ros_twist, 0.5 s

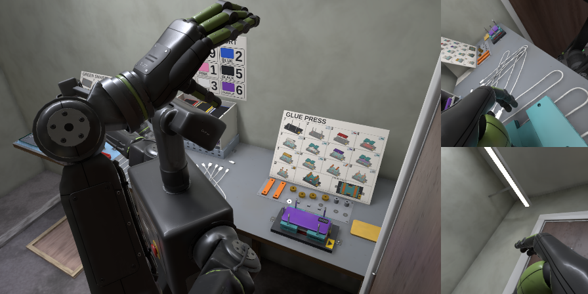R 54 -196 771, 91 15 -39, 39 4 92, 96, tips 15 -12 123, 21 106 124, 4 106 125, -13 107 122, -28 104 102. L 133 638 57, 1 -2 -100, -52 86 -2, 67, tips 15 -6 125, 24 -88 125, 6 -88 125, -10 -40 66, -21 -39 59. Base. Camera -157 -577 920, 38 74 -55, 87 -48 -4

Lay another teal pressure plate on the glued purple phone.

right_twist: {linear: {x: 0.000, y: -0.001, z: 0.000}, angular: {x: 0.00, y: 0.00, z: 0.00}}
right_gripper: {position: 0.096}
right_thumb: {thumb_x: 0.000, thumb_y: 0.000, thumb_z: 0.000}
right_index: {index_x: 0.000, index_y: 0.000, index_z: 0.000}
right_middle: {middle_x: 0.000, middle_y: 0.000, middle_z: 0.000}
right_ring: {ring_x: 0.000, ring_y: 0.000, ring_z: 0.000}
right_little: {little_x: 0.000, little_y: 0.000, little_z: 0.000}
left_twist: {linear: {x: -0.010, y: 0.023, z: -0.005}, angular: {x: 0.00, y: 0.00, z: 0.06}}
left_gripper: {position: 0.067}
left_thumb: {thumb_x: 0.000, thumb_y: 0.000, thumb_z: 0.000}
left_index: {index_x: 0.000, index_y: 0.000, index_z: 0.000}
left_middle: {middle_x: 0.000, middle_y: 0.000, middle_z: 0.000}
left_ring: {ring_x: 0.000, ring_y: 0.000, ring_z: 0.000}
left_little: {little_x: 0.000, little_y: 0.000, little_z: 0.000}
cmd_vel: {linear: {x: 0.000, y: 0.000}, angular: {z: 0.000}}
